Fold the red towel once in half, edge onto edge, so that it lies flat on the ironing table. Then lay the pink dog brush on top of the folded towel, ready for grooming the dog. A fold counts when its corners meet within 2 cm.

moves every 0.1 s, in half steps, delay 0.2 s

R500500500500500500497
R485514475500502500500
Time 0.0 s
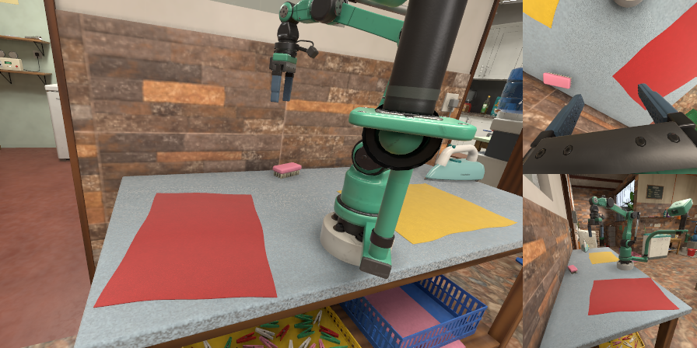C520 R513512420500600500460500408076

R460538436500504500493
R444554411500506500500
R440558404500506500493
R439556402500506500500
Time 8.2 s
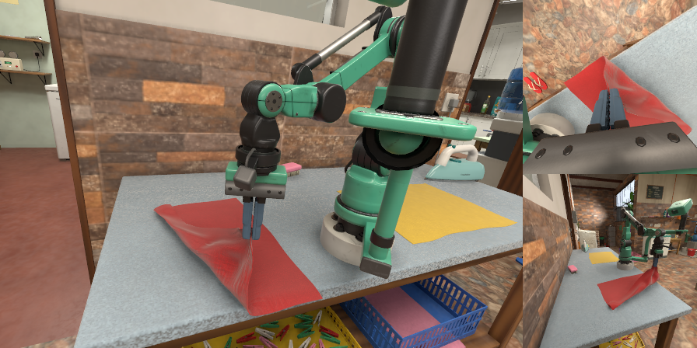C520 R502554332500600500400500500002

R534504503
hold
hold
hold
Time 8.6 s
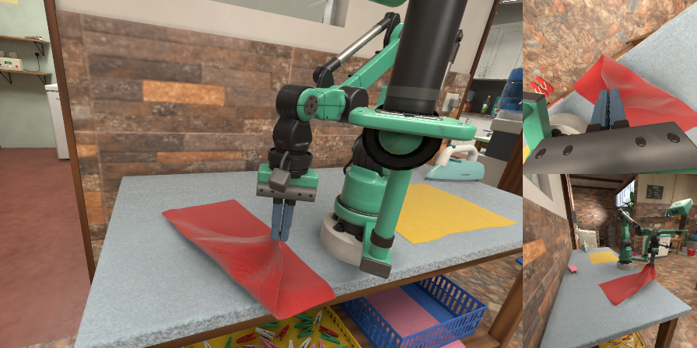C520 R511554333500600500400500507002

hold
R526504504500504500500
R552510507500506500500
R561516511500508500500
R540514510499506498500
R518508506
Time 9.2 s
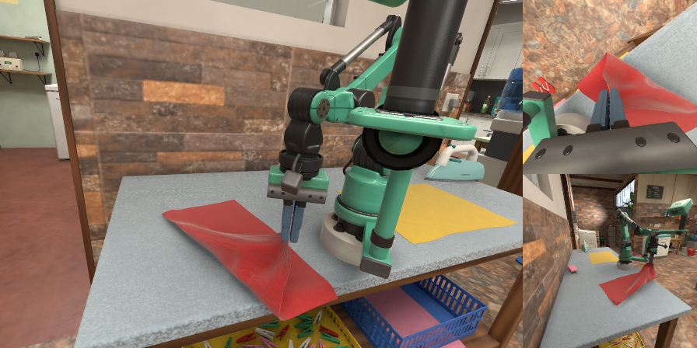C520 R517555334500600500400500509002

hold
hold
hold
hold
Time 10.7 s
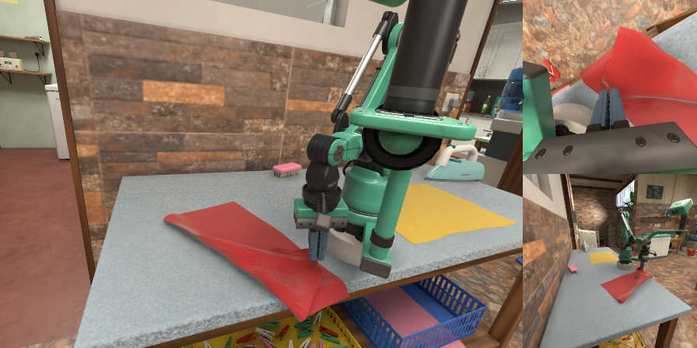C520 R530570344511599506401511498002

R503508503501498498500
hold
hold
R500500500500500500534
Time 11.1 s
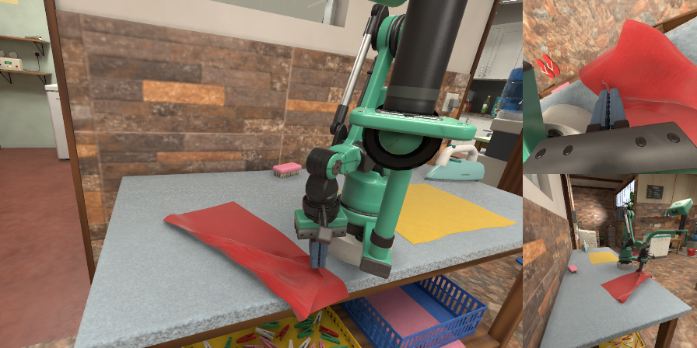C520 R531574345513599508401514494002

hold
hold
hold
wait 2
R498496501
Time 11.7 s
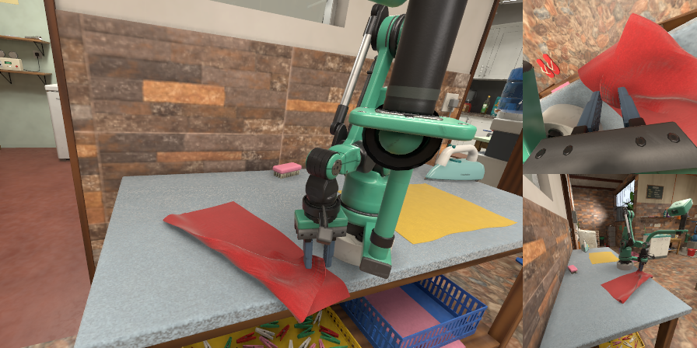C520 R531574345513599508401514494033

R496476499500502500500
R496454499501504502500
R488444503499506502506
R456446507499514504500
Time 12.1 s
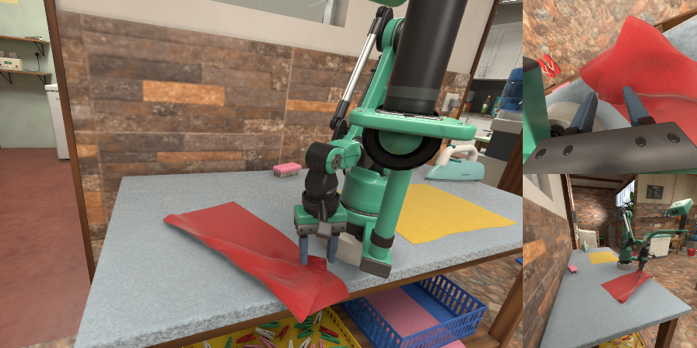C520 R530571345513599508401514495036

R421454515500522506526
R405470533500530508500
R406484552499536511523
R409498563499540511500
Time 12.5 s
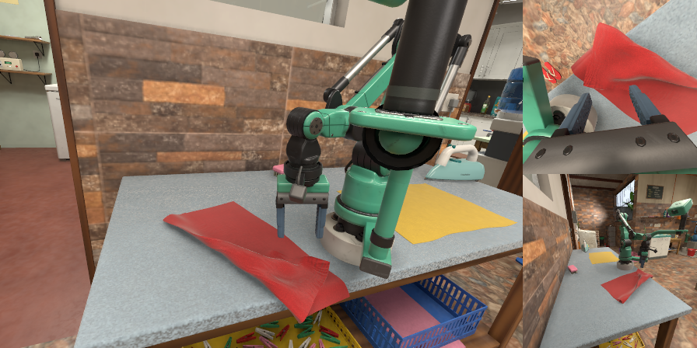C520 R519560348511599506401510507061

R411510569497542511500
R413524562497538511500
R414534550498534509500
R418542542498530509500
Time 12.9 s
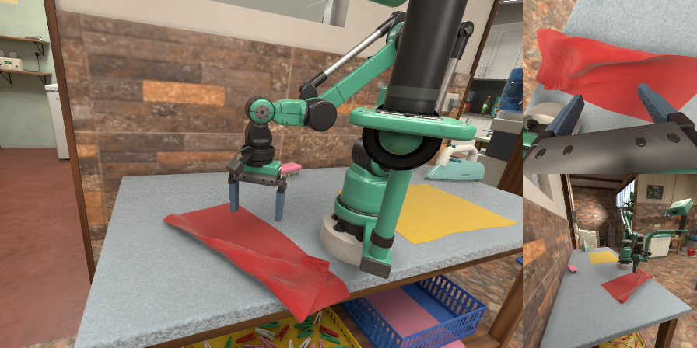C520 R501560361505600502407504535076

R433542534498524507500
R462528520499514504500
hold
hold
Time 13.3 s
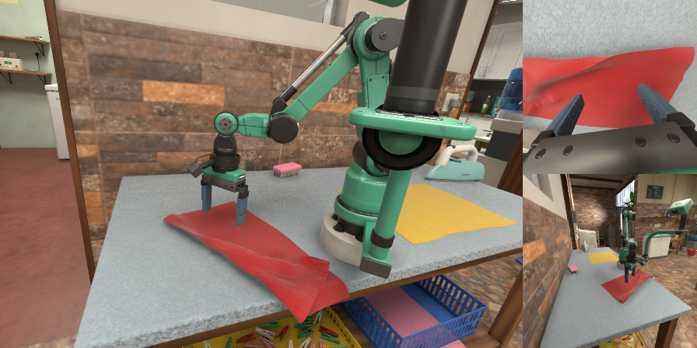C520 R485568369500600500415500553076

R499504498
R499528498
R500552500
R500548500
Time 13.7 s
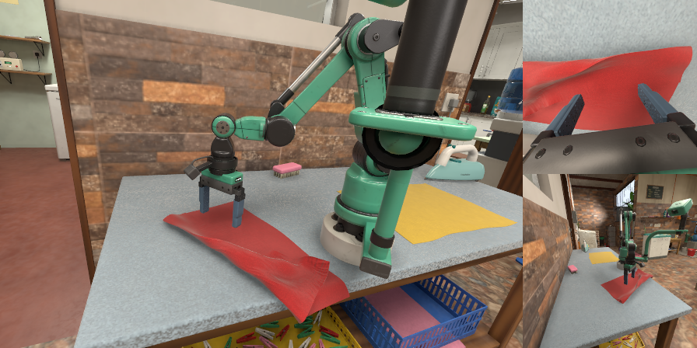C520 R485570369499600500416500554076

R500530500
R500516500
R500510500
R500506500
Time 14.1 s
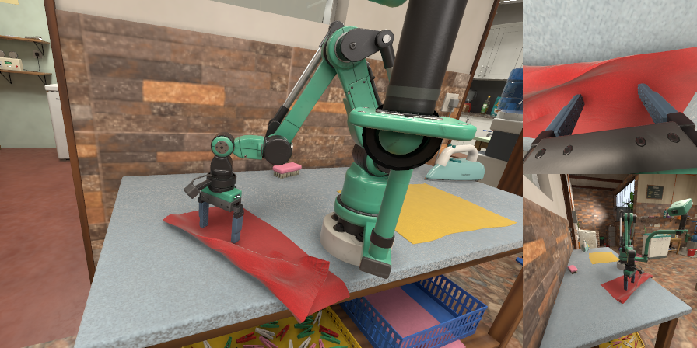C520 R485578369499600500416500554076

R500504500
hold
R500502500
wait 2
R498502507500504500500
R494502516500506500500
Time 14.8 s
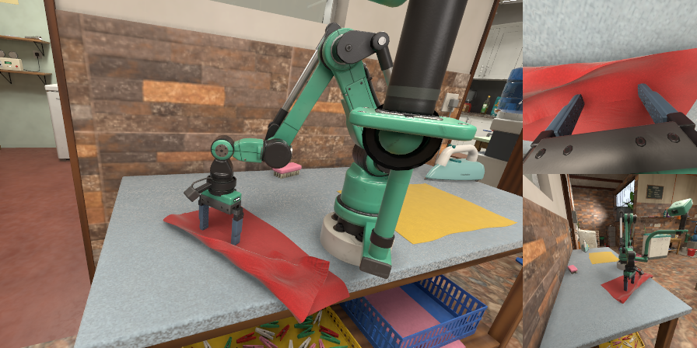C520 R485579369500600500416500554076

R486500526500510500500
R482500536500512500500
R482502540500514500500
R480502541502516499500
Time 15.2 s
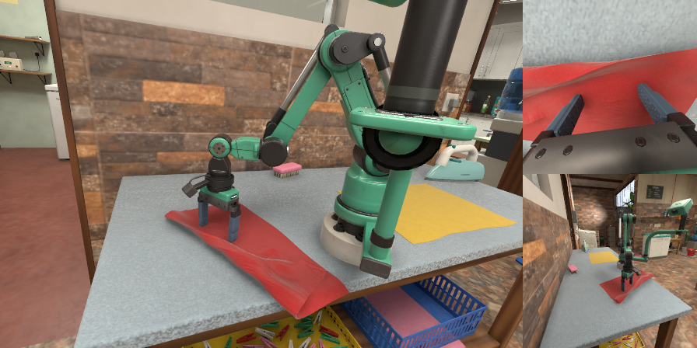C520 R483579373500600499419500558076

R480500541502516499500
R482502540500514500500
R480502541501514502500
R479500539501516502500
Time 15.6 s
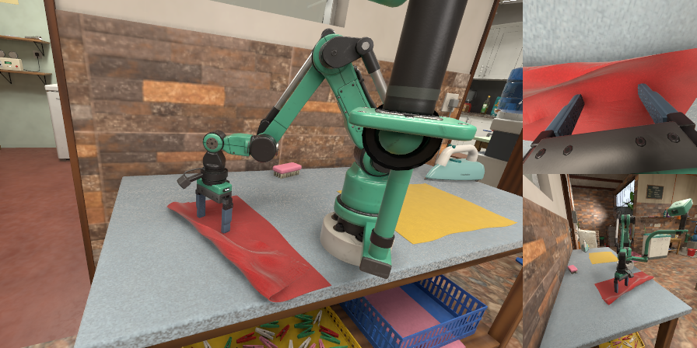C520 R479579382500600500425500567076

R481502538500516500500
R482502540500514500500
R482500540502514499500
R481502538502514499500
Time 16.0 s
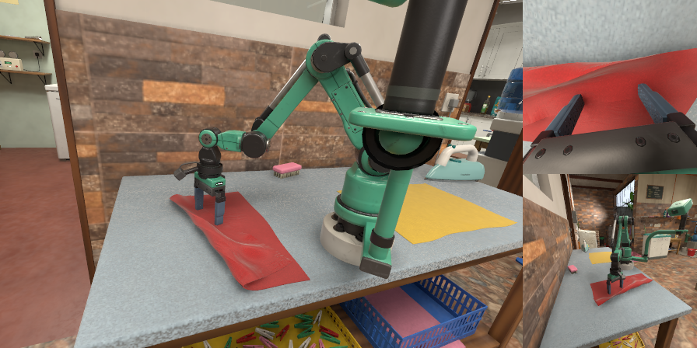C520 R475579390500600500433500574076

R488502524500510500500
hold
hold
hold
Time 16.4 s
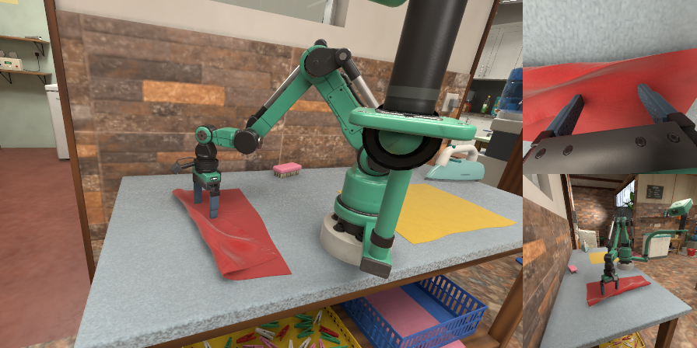C520 R472579396500600500439500580076

R499470502500502500500
R496442507500508500490
R484442525502526499500
R472462544502544499480
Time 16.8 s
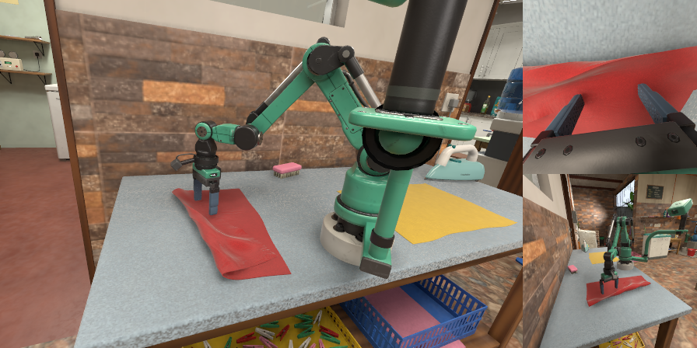C520 R472575397500600500441500580076

R467480556502554501500
R466492559502556501470
R466500559502556499500
R466506559500556500490
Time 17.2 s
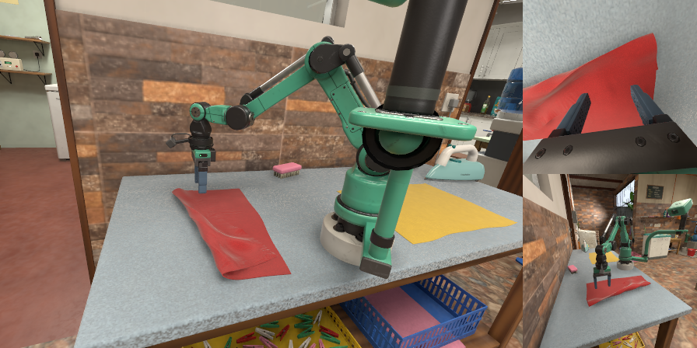C520 R466568406500600501469499595047

R466510559501556502500
R469512556502554501500
R481508536502534501500
hold
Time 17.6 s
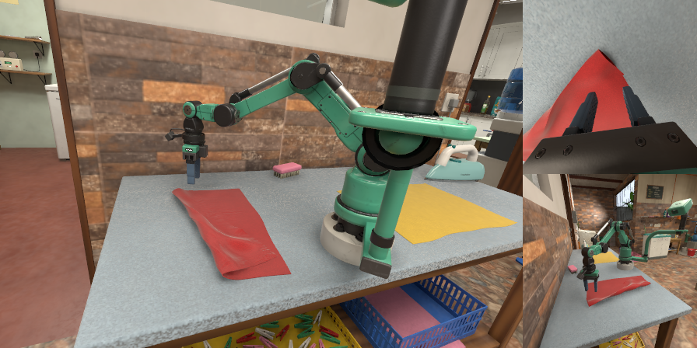C520 R459569419500600501510499600036

hold
hold
R498522499500498500500
R495544497498496501500
R497544497
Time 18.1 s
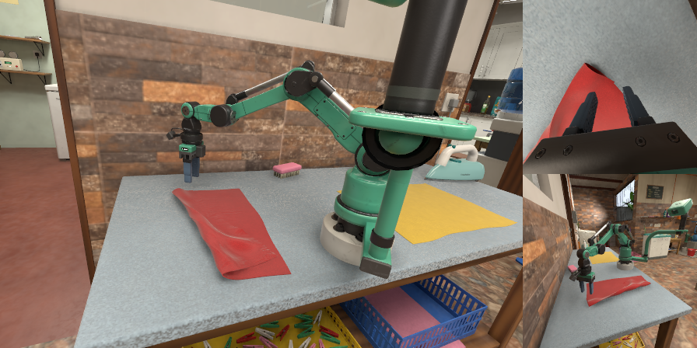C520 R457570422500600502520498598036

R499528498
R500516500
R500508500
R500506500
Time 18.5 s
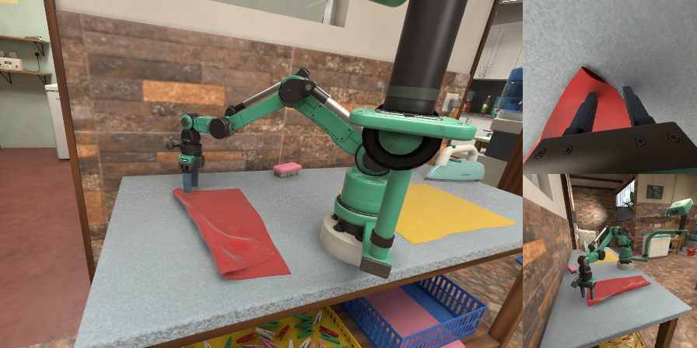C520 R457578422500600501518499598036

R500504500500500500496
R499502496
R498502492500500500488
R497502490
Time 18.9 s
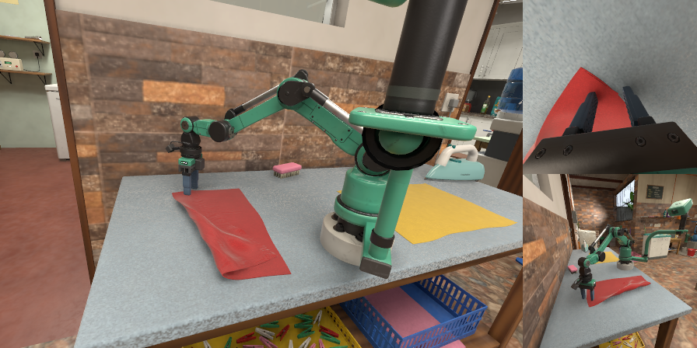C520 R456579422500600501518499598036

R499502490502500499487
R499500488
R497498488500500500493
R497498488
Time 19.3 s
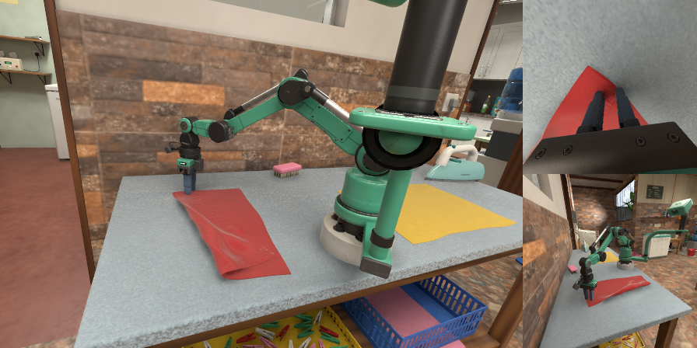C520 R456579420500600501518499598015

R499496490500500500495
hold
R499498498
hold
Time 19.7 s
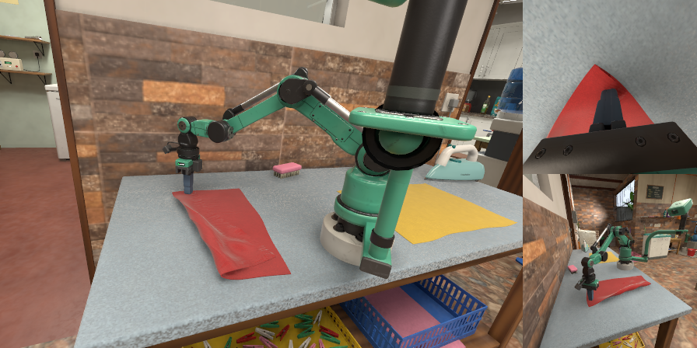C520 R456579417500600501518499598000

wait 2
R500492500500500500510
R501484502500500500530
R502484514
R504488524500500500535
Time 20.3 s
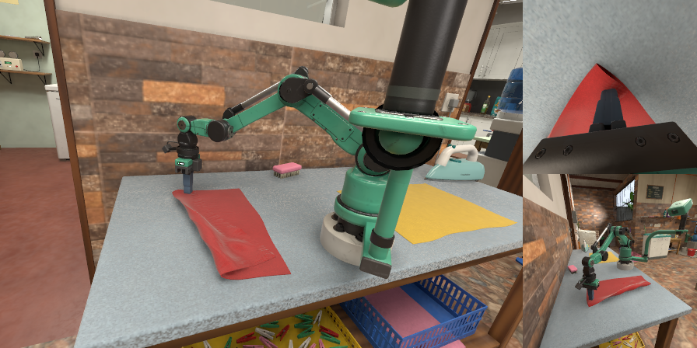C520 R456578417500600502518499598000

R504496522
R504504514
R502504506
hold
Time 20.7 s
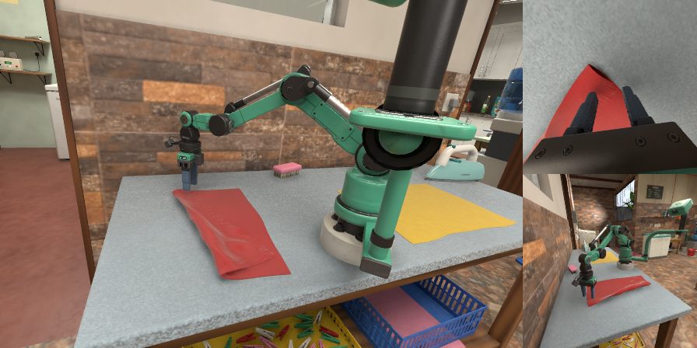C520 R456575421500600502518499598035

hold
R501510498500508500500
R502518493498514499500
R503516495498512499500
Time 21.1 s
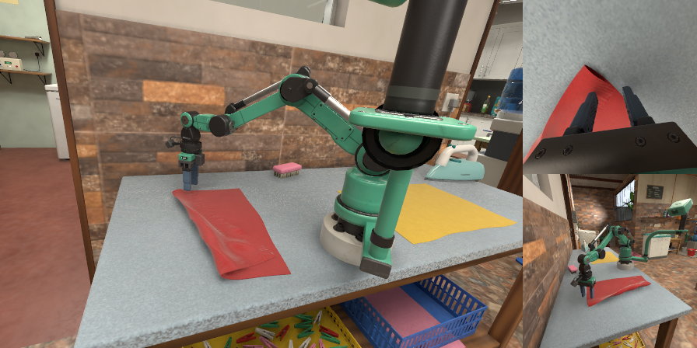C520 R457576422500600502519499598035

R501508498500504500500
R500506500
hold
R500502500
